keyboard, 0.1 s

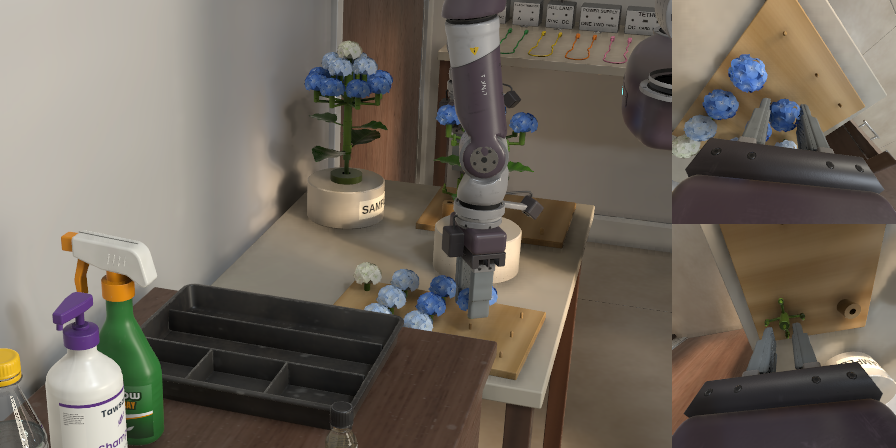R 248 640 1939, 1 100 0, -30 0 -95, 26. L 207 672 1402, 0 100 0, 26 0 -97, 39. Base. Camera 1446, 1 37 93, 100 -2 0

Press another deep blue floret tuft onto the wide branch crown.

L> r22 w1 x10
